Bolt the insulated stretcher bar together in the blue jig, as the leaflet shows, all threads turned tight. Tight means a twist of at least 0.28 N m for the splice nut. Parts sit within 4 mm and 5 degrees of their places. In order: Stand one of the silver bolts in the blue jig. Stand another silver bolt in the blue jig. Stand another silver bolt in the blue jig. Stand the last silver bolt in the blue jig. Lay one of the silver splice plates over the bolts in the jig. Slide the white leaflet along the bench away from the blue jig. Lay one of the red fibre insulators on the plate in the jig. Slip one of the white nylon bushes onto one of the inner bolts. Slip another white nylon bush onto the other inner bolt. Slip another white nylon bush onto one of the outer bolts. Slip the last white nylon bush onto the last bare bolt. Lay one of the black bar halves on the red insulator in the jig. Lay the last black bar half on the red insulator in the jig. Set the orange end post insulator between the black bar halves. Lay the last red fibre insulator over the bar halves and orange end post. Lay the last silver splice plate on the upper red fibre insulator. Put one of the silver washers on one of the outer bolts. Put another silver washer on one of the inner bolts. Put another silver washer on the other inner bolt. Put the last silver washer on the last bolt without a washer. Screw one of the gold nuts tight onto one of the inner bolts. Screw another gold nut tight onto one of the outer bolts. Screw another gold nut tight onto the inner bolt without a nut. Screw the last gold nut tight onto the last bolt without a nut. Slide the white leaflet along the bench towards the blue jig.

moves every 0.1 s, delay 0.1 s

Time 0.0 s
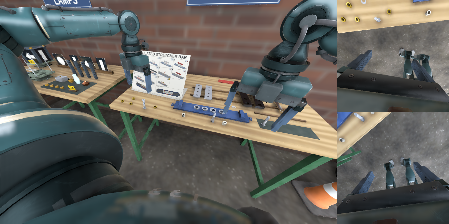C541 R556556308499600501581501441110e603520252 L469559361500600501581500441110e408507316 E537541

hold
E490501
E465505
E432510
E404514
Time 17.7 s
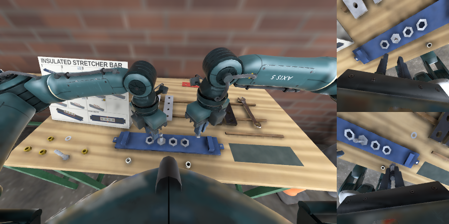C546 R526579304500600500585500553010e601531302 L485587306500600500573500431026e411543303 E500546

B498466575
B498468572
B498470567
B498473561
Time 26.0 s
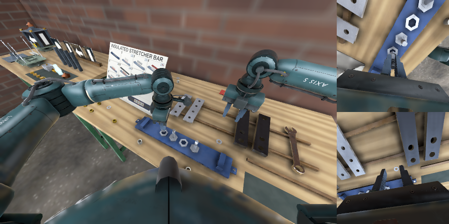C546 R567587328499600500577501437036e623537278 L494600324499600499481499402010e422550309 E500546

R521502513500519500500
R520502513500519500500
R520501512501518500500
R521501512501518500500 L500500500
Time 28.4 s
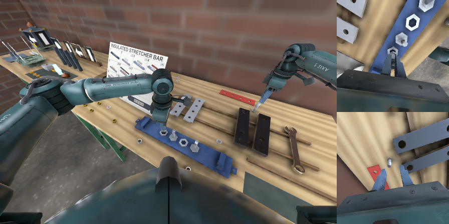C546 R619591361499600500432500426036e617538286 L494599324499600499481499402010e422548309 E500546

hold
hold
hold
hold
hold
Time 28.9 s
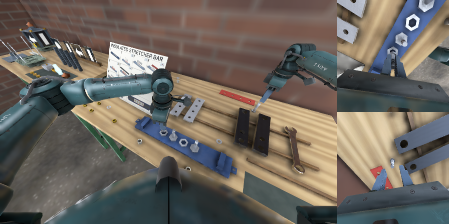C546 R619591362499600500431500427036e617538286 L494599324499600499481499402010e422548309 E500546

R500510502501500499500 L500504500
R499520503 L500507500501500499500
R499527502 L500508500
R499526501 L500506500
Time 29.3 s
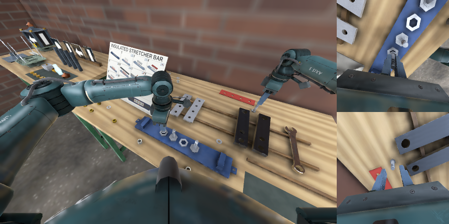C546 R619598362500600501431501428036e616541287 L494602324500600500481500402010e422549309 E500546

R500524500 L500505500
R500519500 L500505500
R500511500 L500506500
L500506500
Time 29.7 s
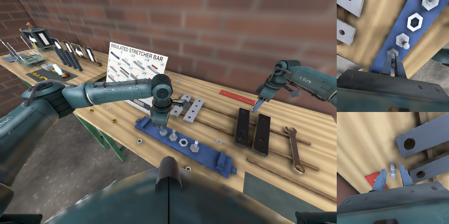C546 R619606363500600501431501428036e616544287 L494604324500600500481500402010e422550308 E500546

R500500500
hold
R500500500500500500464
hold
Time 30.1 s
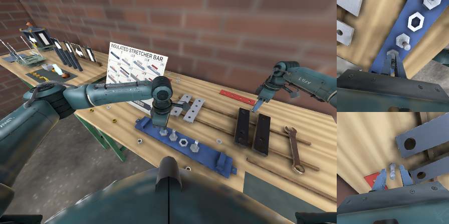C546 R619607363500600501431501428026e616544287 L494605324500600500481500402010e422551308 E500546

hold
hold
hold
hold
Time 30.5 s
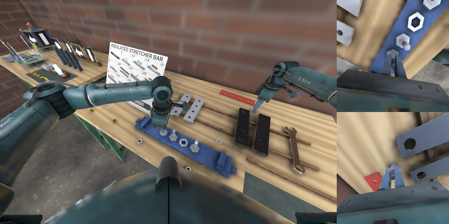C546 R619607363500600501431501428010e616544287 L494605324500600500481500402010e422551308 E500546

hold
hold
L500500500500500500516
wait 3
R500493500 L500493500
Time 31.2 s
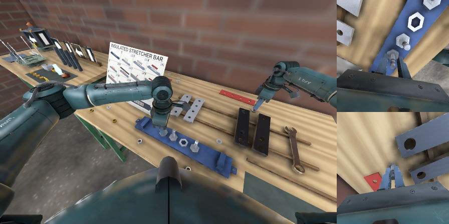C546 R619607363500600501431501428010e616544287 L494605324500600500481500402026e422551308 E500546

R500481500 L500480500
R498470499 L499467500
R493464496e506483495 L498460500
R484465492500501500500e507483490 L488463500
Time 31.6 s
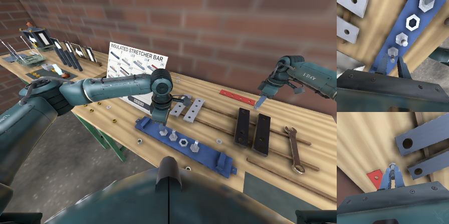C546 R618595362500600501431501427010e617539286 L494592324500600500481500402026e422545309 E500546

R473471486500503500500 L470473500
R462481481500503500500 L455485500
R455490478500503500500 L447494500
R452497477499504501500 L444500499
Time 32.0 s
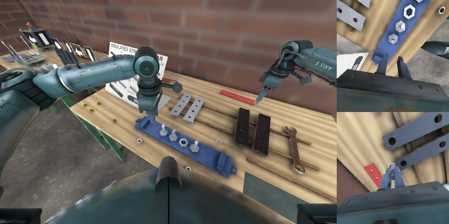C546 R603586354501600502428502430010e621536280 L477584324500600500481500402026e407542303 E500546

R451501476499504501500 L444502499
R451501476500504501500 L444501500
R451500476500504500500 L445500500e460497464
R451500476499504500500 L444501500
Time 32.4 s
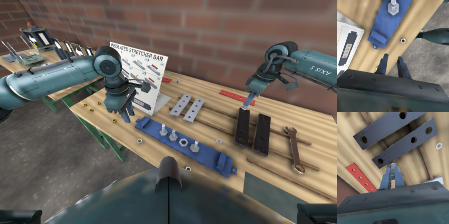C546 R584586345500600502425501434010e622536279 L456585323501600500481500402026e387542288 E500546

R451501477499504501500 L445501500
R451501477500504501500e492498511 L445501500
R452500476500504500500e490495513 L446500500
R451500476500504500500 L451500500
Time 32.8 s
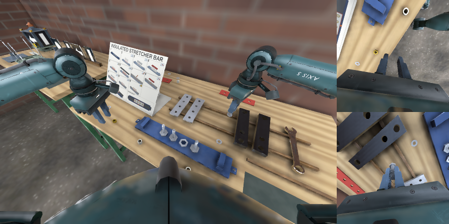C546 R561587333500600501420501440010e618536284 L428585323501600500481500402026e375542271 E500546

R451500476499504500500 L462501500
R452499477499504501500 L477500501
R452500476500504501500 L490500500
R452501477500504500500 L498500500
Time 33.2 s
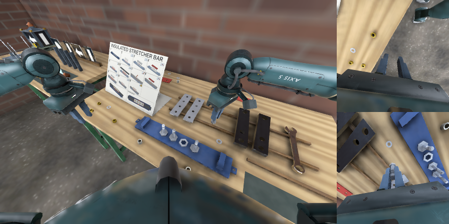C546 R540587322500600501417500444010e610535293 L417585322501600500481500402026e372541264 E500546

R452501477500504500500e467495525
R455507478500503500500e466498523
R461516480500503500500e467505520
R470523485e474510515
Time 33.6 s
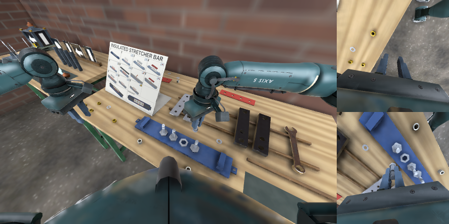C546 R522589313501600501415501448010e595534304 L417585322500600500481500402026e372541264 E500546

R485524493500501501500
R495519498
R499508500
R500502500
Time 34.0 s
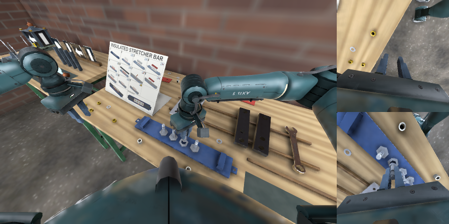C546 R516597310500600500414500449010e591538305 L417585322500600500481500402026e372541264 E500546

hold
hold
hold
R500504500
R500508500
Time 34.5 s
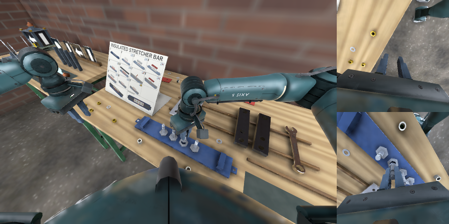C546 R516598310500600501414500449010e591538305 L417585322500600500481500402026e372541264 E500546

R500508500
R500506500
R500505500
R500505500
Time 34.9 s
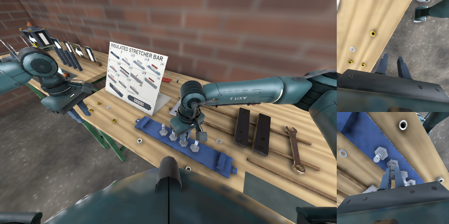C546 R516601310500600501414500449010e591540305 L417585322500600500481500402026e372541264 E500546

R500505500
R500506500
hold
hold
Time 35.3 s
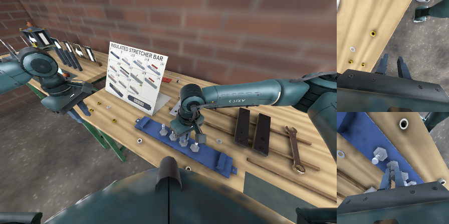C546 R516603310500600501414500449010e591541305 L417585322500600500481500402026e372541264 E500546

R500501500500500500516
hold
hold
hold
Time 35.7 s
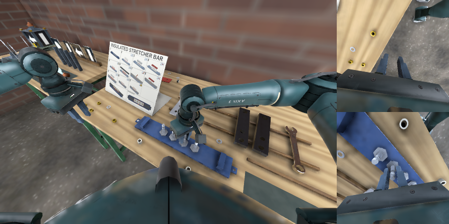C546 R516603310500600501414500449026e591541305 L417585322500600500481500402026e372541264 E500546

R500497500
R500486500
R500473500500501500540
R500464501500501500540
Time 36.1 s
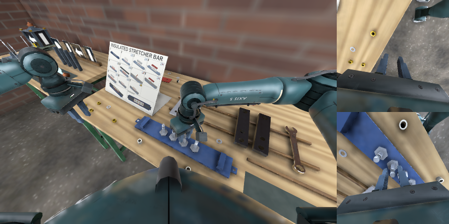C546 R516597310500600501413500450029e591538305 L417585322500600500481500402026e372541264 E500546

R502461503500502500540
R506470513500508500532
R510484524500514500500
R512496531499518500500
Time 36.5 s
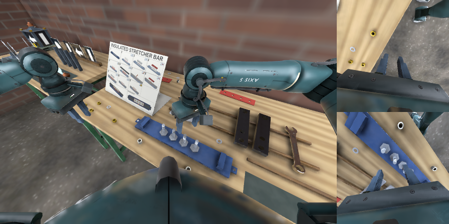C546 R518585316499600501408500460065e593532304 L417585322500600500481500402026e372541264 E500546

R513503532500519500500
R513506532500519500500e504500498
R513506533500519500500
R513506532501519500500
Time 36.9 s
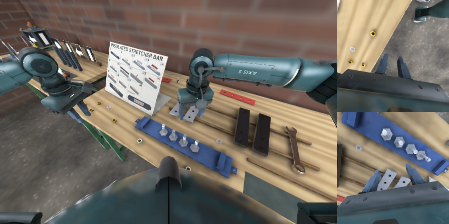C546 R524587330499600500401499488070e595533303 L417585322500600500481500402026e372541264 E500546

R513506532501519500500
R513506532500519500500
R512506531500518500500
R512506531501518500500
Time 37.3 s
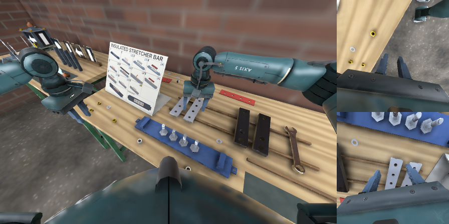C546 R530590346499600500402499520070e594535304 L417585322500600500481500402026e372541264 E500546

R513506532501519500500
R513507532500519500500
R512509530500518499500
R509514523501513499500
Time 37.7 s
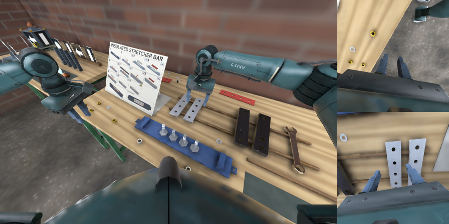C546 R535593359500600500411500546070e590537306 L417585322500600500481500402026e372541264 E500546

R506516516501509500500
R503511508
hold
hold
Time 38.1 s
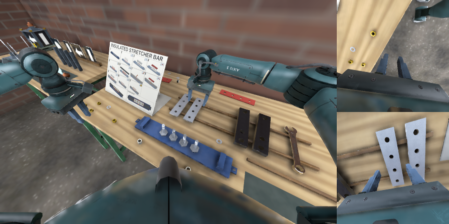C546 R536597362499600501414499551070e588539307 L417585322500600500481500402026e372541264 E500546

hold
hold
R500508500
R499516500
R499520500
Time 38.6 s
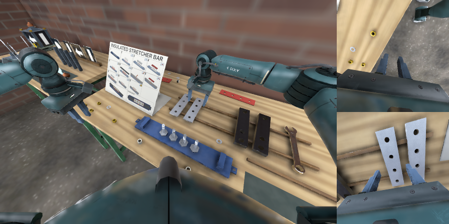C546 R536599362499600501414499551070e588540307 L417585322500600500481500402026e372541264 E500546

R500521500
R500519500
R500515500
R500508500
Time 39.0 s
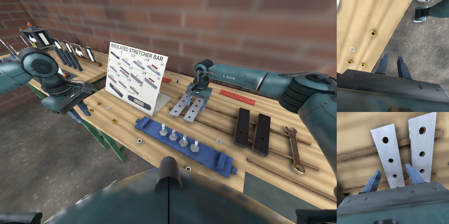C546 R536608362499600501414499551070e587544307 L417585322500600500481500402026e372541264 E500546

hold
hold
R500500500500500500460
R500500500500500500460
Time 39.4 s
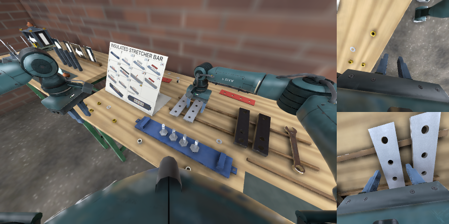C546 R536609362499600501414499551069e587545307 L417585322500600500481500402026e372541264 E500546

R500500500500500500460
R500500500500500500460
R500500500500500500490
R500500500500500500490
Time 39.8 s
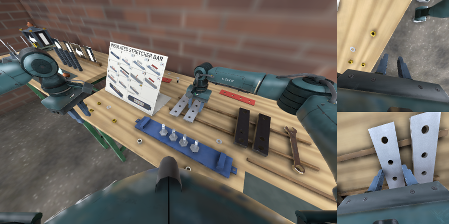C546 R536609362499600501414499551050e587545307 L417585322500600500481500402026e372541264 E500546

R500500500500500500490
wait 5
R499487499500499500500
R498475498500497500500
R496469494500492500500
R494473487500486500500
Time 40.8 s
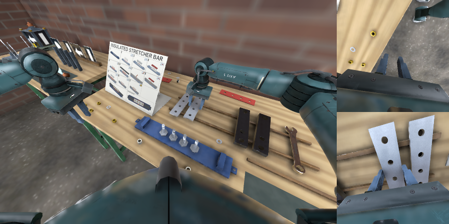C546 R535600360500600500410499543050e588541307 L417585322500600500481500402026e372541264 E500546

R492481485500483500500
R492489485500482500500
R492494485500482501500
R492495484500483501500
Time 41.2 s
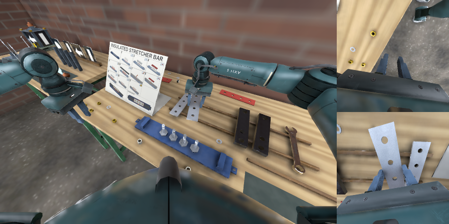C546 R532596354499600501402499520050e591539306 L417585322500600500481500402026e372541264 E500546

R492495484500483500500
R491494484500482500500e502495499
R492494485500482500500e500494500
R492495485500482500500e502497499
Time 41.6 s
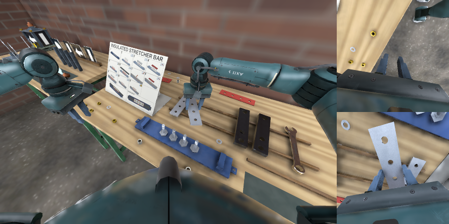C546 R528594346499600501401499490050e592537305 L417585322500600500481500402026e372541264 E500546

R492495484500482500500e500498500
R492494484500483500500e500497500
R492495484500483500500e500498500
R492495485500482500500e500498500
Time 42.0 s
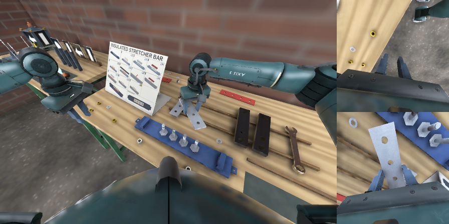C546 R525593340499600501406499467050e592536305 L417585322500600500481500402026e372541264 E500546

R492495484500482500500e500498500
R492495484500482500500e500498500
R492495484500482500500e500498500
R492495485499483500500e497496501
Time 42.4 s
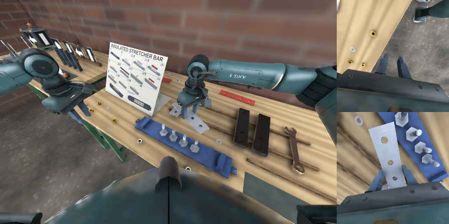C546 R522593333499600501418500442050e592536305 L417585322500600500481500402026e372541264 E500546

R492494485499483500500 Le499500499
R492494485500483500500
R492494484501482500500
R492496485500483500500
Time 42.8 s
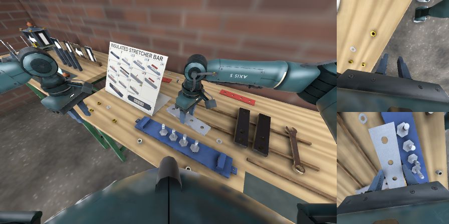C546 R518590327499600501437500423050e591534305 L417585322500600500481500402026e372541264 E500546

R493496488500487500500
R496496492500491500500
R498497496500495500500
hold
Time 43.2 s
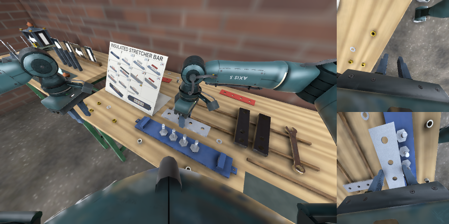C546 R516589323499600501449500414050e590534306 L417585322500600500481500402026e372541264 E500546

hold
hold
hold
R495500491
R490502483
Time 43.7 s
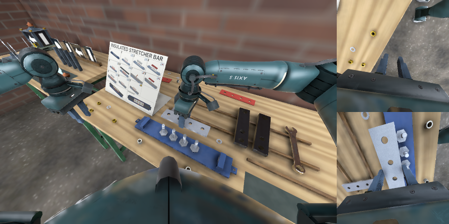C546 R516590322499600500449500414050e590534306 L417585322500600500481500402026e372541264 E500546

R488503479
R489502481
R492501486
R496500492
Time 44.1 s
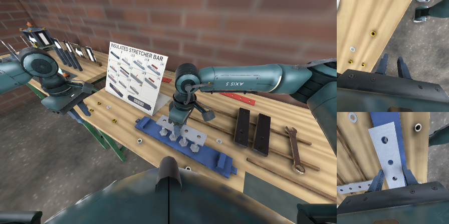C546 R511592314499600501449500414050e587535307 L417585322500600500481500402026e372541264 E500546

R498501496
R499503499
R500503500
R500503500
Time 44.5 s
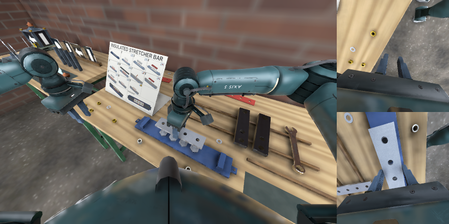C546 R511593313499600500449500414050e586536307 L417585322500600500481500402026e372541264 E500546

R500503500
R500503500
R500501500
hold
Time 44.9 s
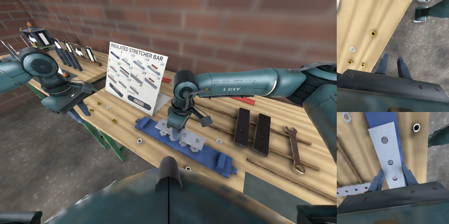C546 R511595313499600500449500414050e586537307 L417585322500600500481500402026e372541264 E500546

hold
R500508500
R500518500
R500522500
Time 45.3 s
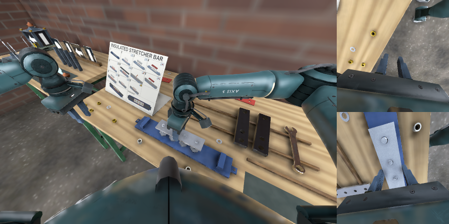C546 R511599313499600500449500414050e586539308 L417585322500600500481500402026e372541264 E500546

R500521500
R500515500
R500509499500499500500
R500503499
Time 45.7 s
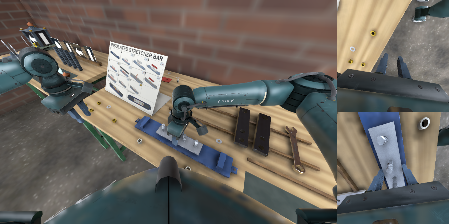C546 R511607313499600500449500414050e586543307 L417585322500600500481500402026e372541264 E500546

R500502500500500500513
hold
hold
hold
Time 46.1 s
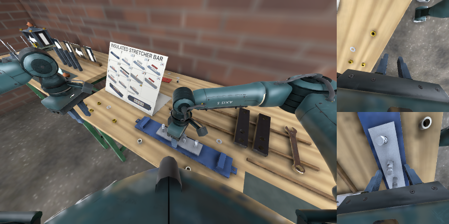C546 R511607313499600500449500414063e586543308 L417585322500600500481500402026e372541264 E500546

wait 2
R500487500
R500474500500500500471
R500465500
R500461500500500501500
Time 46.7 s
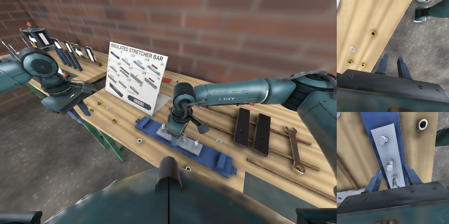C546 R511598313499600500449500414048e586539308 L417585322500600500481500402026e372541264 E500546

R500460504500500503500
R500464508499501506500
R500478515499502511500
R499492521499502516500
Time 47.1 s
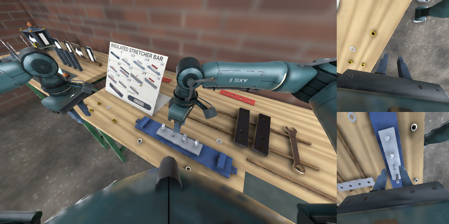C546 R511584316492600500449496414034e591534305 L417585322500600500481500402026e372541264 E500546

R499500523499502518500
R499500523500502518500
R500500523501502518500
R500500524501502518500
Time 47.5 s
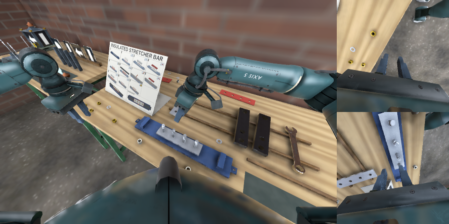C546 R510583325466594500449482416034e601541300 L417585322500600500481500402026e372541264 E500546

R500500524500503518500e514514489
R500499524500503518500
R500498523501502518500
R500499523501502518500
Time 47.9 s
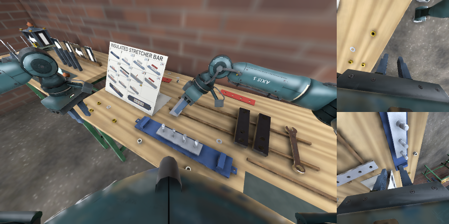C546 R510582336442581502453468418034e606548295 L417585322500600500481500402026e372541264 E500546

R500499523501502518500
R501498524501503518500
R501497524501503517500
R501497524501502517500
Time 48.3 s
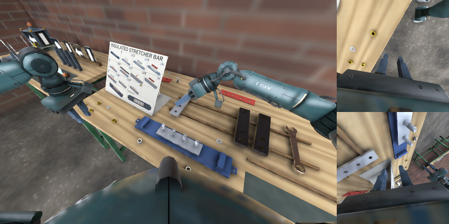C546 R510581346423563505460458419034e608557292 L417585322500600500481500402026e372541264 E500546

R501498523502502518500
R501498522502502517500
R502498518501502514500
R501498513501502510500
